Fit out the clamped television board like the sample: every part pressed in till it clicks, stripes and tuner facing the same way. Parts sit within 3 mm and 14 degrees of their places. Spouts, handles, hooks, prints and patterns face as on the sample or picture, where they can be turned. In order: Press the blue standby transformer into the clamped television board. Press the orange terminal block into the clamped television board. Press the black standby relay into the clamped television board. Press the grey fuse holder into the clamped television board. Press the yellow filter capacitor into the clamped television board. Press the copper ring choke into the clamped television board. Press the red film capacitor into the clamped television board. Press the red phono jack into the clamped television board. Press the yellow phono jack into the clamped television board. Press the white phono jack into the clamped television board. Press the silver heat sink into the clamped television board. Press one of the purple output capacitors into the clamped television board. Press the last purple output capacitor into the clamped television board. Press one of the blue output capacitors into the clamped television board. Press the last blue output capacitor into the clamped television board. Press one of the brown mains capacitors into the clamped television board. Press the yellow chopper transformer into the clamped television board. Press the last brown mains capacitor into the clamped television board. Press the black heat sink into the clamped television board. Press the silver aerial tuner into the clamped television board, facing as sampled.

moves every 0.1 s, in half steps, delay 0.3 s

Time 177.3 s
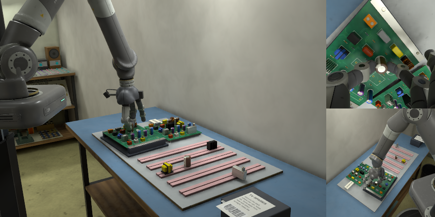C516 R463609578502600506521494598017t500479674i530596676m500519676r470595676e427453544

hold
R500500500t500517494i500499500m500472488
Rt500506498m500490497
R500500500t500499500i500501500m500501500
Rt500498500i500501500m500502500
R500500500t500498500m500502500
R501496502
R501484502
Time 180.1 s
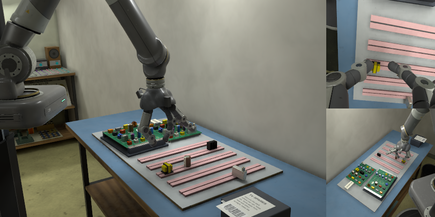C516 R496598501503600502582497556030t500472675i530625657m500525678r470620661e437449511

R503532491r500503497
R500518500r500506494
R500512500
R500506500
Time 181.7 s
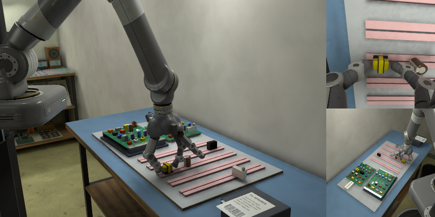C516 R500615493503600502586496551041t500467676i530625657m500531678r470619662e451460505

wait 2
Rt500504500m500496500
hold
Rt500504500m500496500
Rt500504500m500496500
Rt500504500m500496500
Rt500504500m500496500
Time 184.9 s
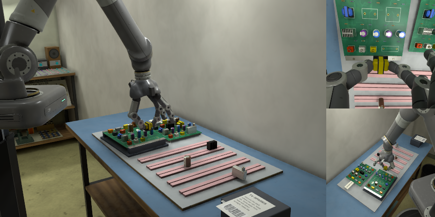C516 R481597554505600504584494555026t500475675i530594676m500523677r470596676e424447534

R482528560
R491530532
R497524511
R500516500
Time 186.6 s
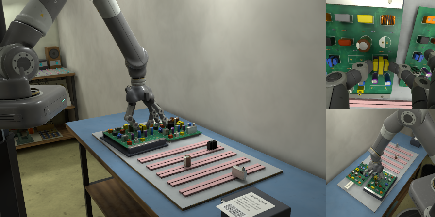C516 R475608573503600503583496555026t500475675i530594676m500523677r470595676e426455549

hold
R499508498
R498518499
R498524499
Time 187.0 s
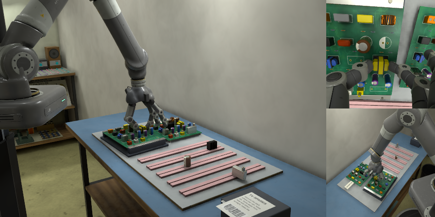C516 R475609573503600503583496555026t500474675i530594676m500523677r470595676e426456549

R498530499
R499532498
R499532498
R499532498
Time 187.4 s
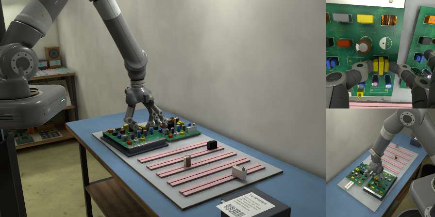C516 R475610573504600503583495555025t500475674i530594676m500524676r470595676e427456549

R499530498
R500516500
R500502500
R500500500
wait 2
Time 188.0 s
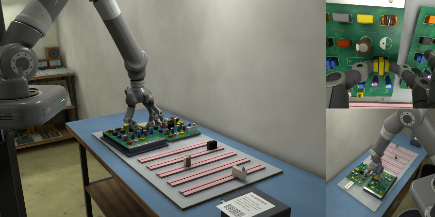C516 R475610573503600503583496555026t500475674i530594676m500524676r470595676e427456549

Rt500512497m500481494
R500500500t500500499m500499500
R500498500t500499500m500501500
Rt500498500m500502500
Rt500498500
R502496499
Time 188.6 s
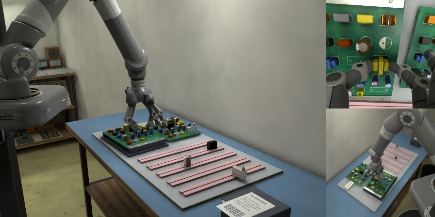C516 R475609573503600503583496555029t500473675i530594676m500525677r470595676e427456549

R502484499
R503472495500502500500
R514458475500510500500
R528454454500518500500i500504498m500501500r500504498
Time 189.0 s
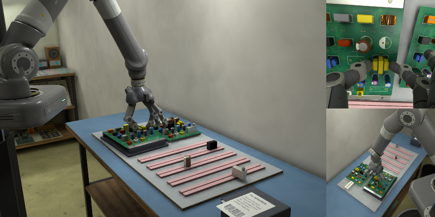C516 R475608573503600503583496555033t500471675i530594676m500526677r470595676e426455548

R540466432500524500500t500499500i500516491m500502500r500515492
R547486419500528500500t500498501i500517491m500503501r500517491
R552496414498530501500i500516490r500516490
R552500414498530501500t500498501i500514490r500514489
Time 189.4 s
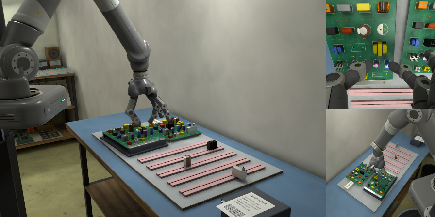C516 R481599564504600503589495545033t500471675i530600674m500527677r470601673e424450542

R551500412500530500500i500512491m500501500r500511491
R551500412500530500500i500509493r500508493e530510483
R551500412500530500500t500499500
R550500416500530500500r500502498
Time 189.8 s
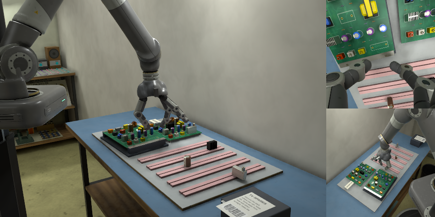C516 R492599545504600502597496523037t500469676i530620661m500529678r470620661e430451536

R552500414498530501500i500501499
R552500414498530501500
R550502414499530498500
R550506416499530498500
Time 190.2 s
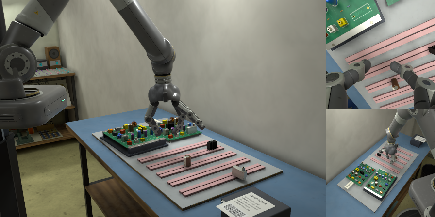C516 R503599526503600500600497500039t500468676i530624657m500530678r470624657e438454531

R543516427500524500500
R532528445500518500500
R518530468499510498500
R507526488
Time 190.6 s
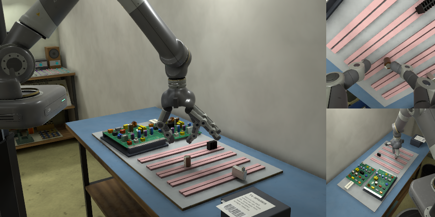C516 R514600508503600500598497479039t500468676i530625657m500530678r470624657e447459526

R501518498
R500512500
hold
hold
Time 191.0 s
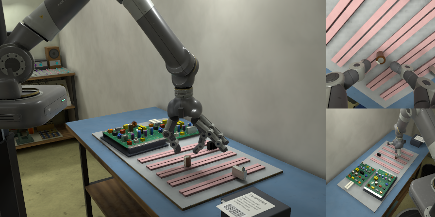C516 R517606503503600500597497474039t500468676i530625657m500530678r470624657e451463524

hold
R500510500500502500500t500502499m500497499
R501520498t500507498i500496503m500490497r500498502
R501524498t500502499i500499500m500497499r500500501
R500524500t500507499i500496503m500490498r500497503
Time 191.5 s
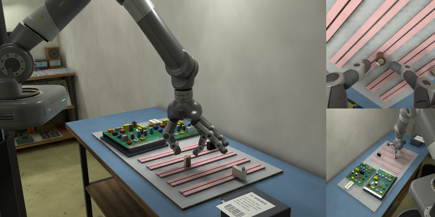C516 R517607503504600499597496474039t500468676i530625657m500530678r470624657e452464524

R501520502t500500501i500502498m500500501r500501500
R500514500t500505499i500498502m500493499r500496504
R500508500t500497501i500503498m500506502r500502498
R500504500i500503498
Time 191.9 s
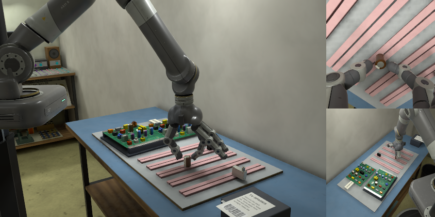C516 R517612503504600499596496473025t500473675i530621659m500521676r470623659e455467524

R500502500m500507502
hold
Rm500501500
hold
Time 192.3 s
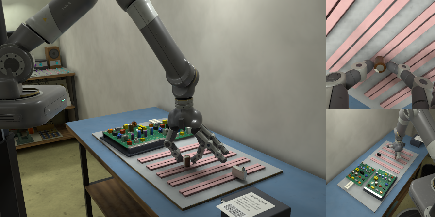C516 R517614503504600499596496474030t500472675i530625657m500525678r470624658e456468524

Rt500504500m500495500
hold
Rt500504500m500495500
Rt500504500m500495500
Rt500504500m500495500
Rt500504500m500499500
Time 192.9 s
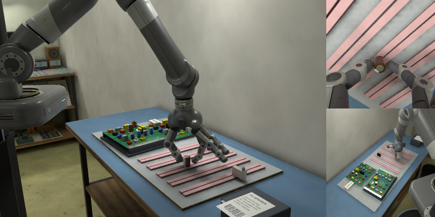C516 R517614503504600499596496473026t500474676i530625657m500523678r470625657e456468524

Rt500507497i500498502m500487495r500497502
Rt500516494i500495505m500473488r500493506
Rt500523490i500491507m500463481r500492506
R500498500i500492507m500465482r500492506
R500492500t500524490i500492506m500465482r500492506
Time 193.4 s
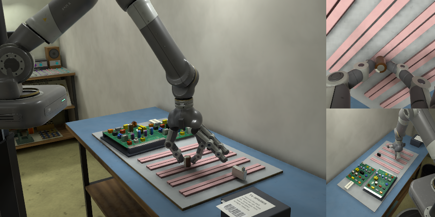C516 R517614503504600499596496473019t500477675i530624658m500520678r470623658e456468524

R500480500i500492506r500492505
R499466502t500523490i500492505r500492505
R491444513i500492505r500492505e463468517
R483426528500498500500i500493504r500493504
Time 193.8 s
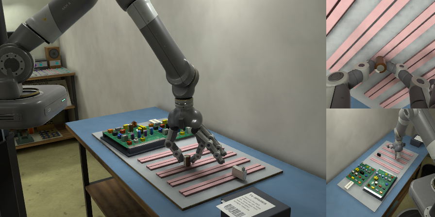C516 R517613503504600499596496474017t500478675i530614666m500518678r470613666e454467524

R468436553i500493504r500493504
R457458573498498501500i500494503r500493504
R451480588498498501500
R448494591500498500500i500496502r500494503
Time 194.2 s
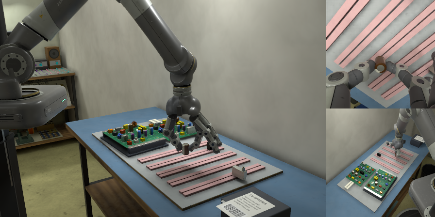C516 R514600508504600500596496474017t500478675i530604672m500519678r470603672e444458528

R446500591500498500500i500496502
R448500591500498500500
R448500593500496500500
R448500593
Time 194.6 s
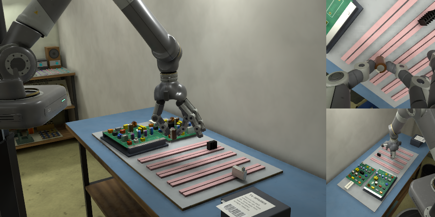C516 R503596527505600499597495475017t500478675i530599675m500519678r470596675e433453536

R448500591500498500500
R448500591500498500500e454498541
R446500591
R448500593502498499500
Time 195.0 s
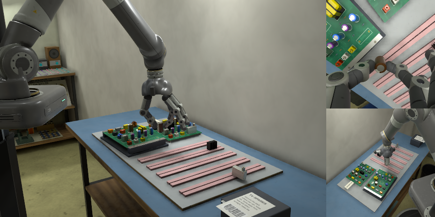C516 R492596547506600499597494477017t500478675i530596676m500519678r470595676e423451544

R448502593501496498500
R449504588
R454514578
R464524563
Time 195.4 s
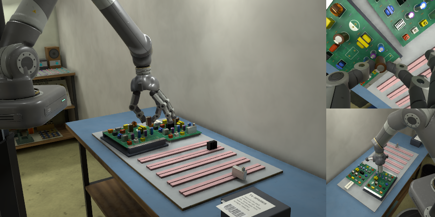C516 R480596567506600499597494479017t500478675i530596676m500519678r470595676e413451552

R479530535
R493528512
R500522500
R501512498
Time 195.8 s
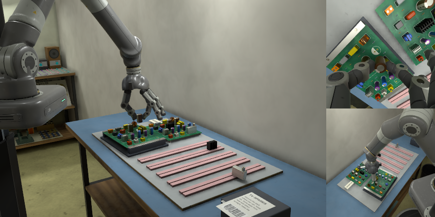C516 R471600583507600499598493480017t500478675i530596676m500519678r470595676e409455559

R499504498
hold
hold
R501508498501502502500
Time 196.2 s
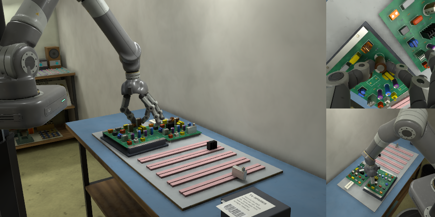C516 R471604584507600499598493479017t500478675i530596676m500519678r470595676e411456561

R501514498501504504500
R502514499
R500508500501502502500
R500506500
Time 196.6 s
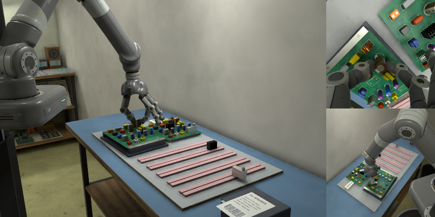C516 R471605583506600499597494478017t500478675i530596676m500519678r470595676e412457561

R500506500
R500504500
hold
hold
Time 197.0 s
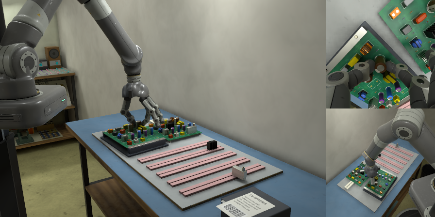C516 R471607584504600499597495477017t500478675i530596676m500518678r470595676e414458562

R499508498
R499518498
R498524499
R498530499
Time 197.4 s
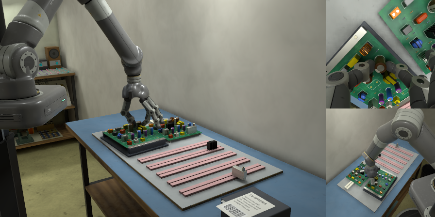C516 R471608584505600500597495477017t500478675i530596676m500519677r470595676e414459562

R499532498
R499532498
R499532498
R499528498
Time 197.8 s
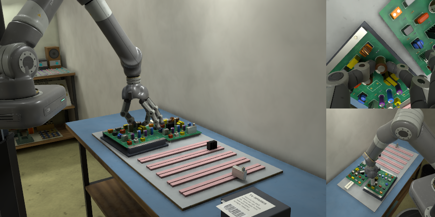C516 R471609584505600500597495477017t500479674i530596676m500519677r470595676e415459562

R501516498
R502502499
R502500499
hold
hold
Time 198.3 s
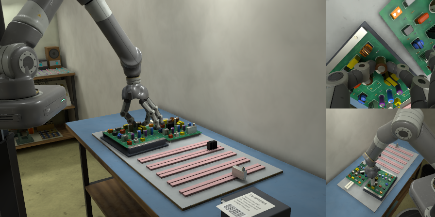C516 R471608584505600500597495477017t500479674i530596676m500519677r470595676e414459562

R502500499t500517493i500499500m500472488
Rt500506498m500490497
R500498500t500499500i500501500m500501500
Rt500498500i500501500m500502500
R502500499t500498500m500502500
R502496499
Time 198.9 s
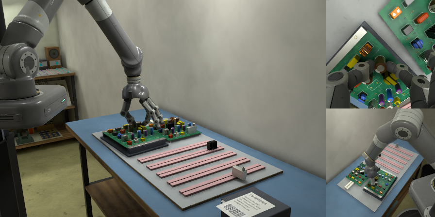C516 R471608583505600500597495477019t500477675i530595676m500519677r470595676e414459562

R502482499
R503468497t500500499
R519452486500506500500
R542442473500514500500
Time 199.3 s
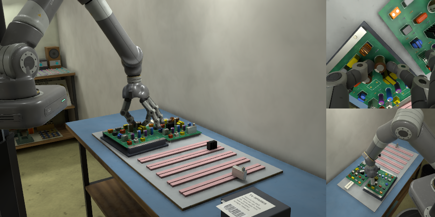C516 R471606584505600500597495477024t500474675i530597676m500522678r470595676e413458561

R567458457499522502500t500499501i500514492m500503500r500514493e513496488
R585480448499528502500t500498501i500517490r500520489e534514501
R590496444500530500500i500516490m500503500r500520488
R590500444500530500500i500514489r500516489
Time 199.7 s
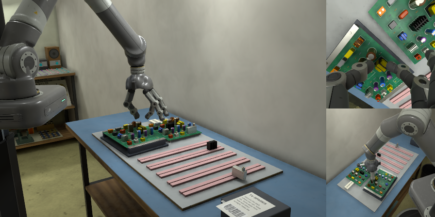C516 R480596578504600499595496468025t500475674i530599675m500522678r470598675e413454557

R589500442500530500500t500499501i500512491r500511491
R591500442500528500500i500509493r500507494
R591500442500528500500
R589500442499530498500i500501499
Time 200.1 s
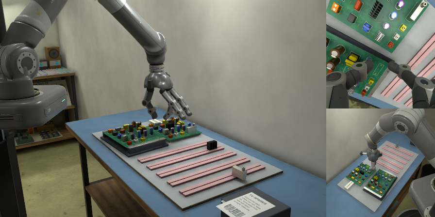C516 R499595565503600498585496447029t500473675i530620661m500525678r470621661e425460557

R590500444499530498500r500501499
R590500444502528499500
R590502444502528499500i500502498
R588506445499528498500
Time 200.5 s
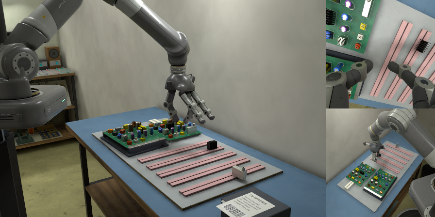C516 R519595553502600497571496429030t500472676i530623658m500525678r470624657e438468555

R574524453499524498500
R556540465499520498500
R532542480501512498500e531542499
R512532492501504498500
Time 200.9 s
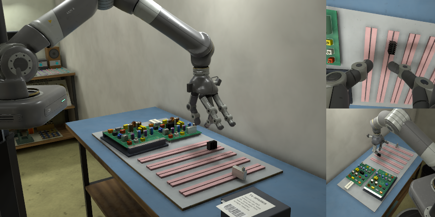C516 R538597541501600497555497416030t500472676i530623659m500525678r470624657e452479551

R502520499
R498512501
R498506499
R500502500
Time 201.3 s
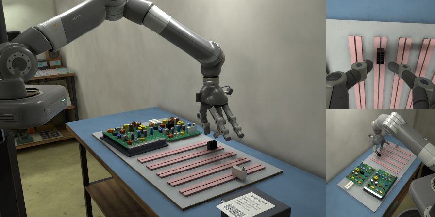C516 R543605539502600497550497413030t500472676i530623659m500525678r470624657e456486551

hold
R500500500
hold
R500508500
R500518500500498500500
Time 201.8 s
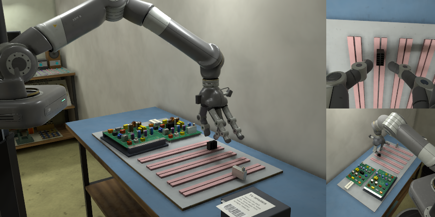C516 R543606538502600497550496413030t500472676i530623659m500525678r470624657e457486551

R500524500
R500524500
R499520498
R499514498
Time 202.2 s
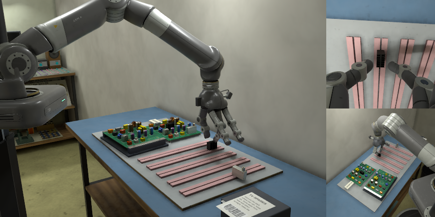C516 R542609539502600497551497414030t500472676i530623659m500525678r470624657e457488551

R500508500
R501504502
R500502500
hold
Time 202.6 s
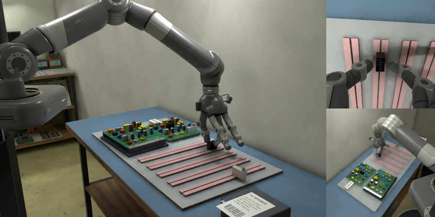C516 R543612538502600497551496414030t500472676i530623659m500525678r470624657e459490551

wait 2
Rt500505500i500502498m500496500
hold
Rt500505500
Rt500505500m500496500
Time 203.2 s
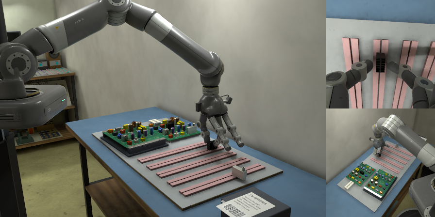C516 R543613538502600497551496414029t500473676i530623659m500525678r470624657e459490551

Rt500505500m500496500
Rt500505500m500496500
Rt500501500m500499500
Rt500508497i500501499m500487495r500497503
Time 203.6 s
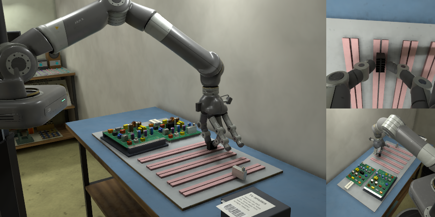C516 R543613538502600497551496414018t500479676i530622659m500520678r470624657e459490551

Rt500517492i500497502m500473488r500493506
Rt500524488i500494505m500465481r500493506
R500498500t500523489i500493506m500466482r500492506
R500496500t500523489i500494504m500465482r500492506
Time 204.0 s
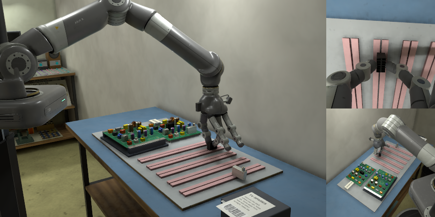C516 R543613538502600497551496414014t500481676i530621660m500518677r470623658e459490551

R500486500i500495503r500492506
R498474501i500495503r500492505
R490454503i500493504r500492505
R477430507i500492504r500492505
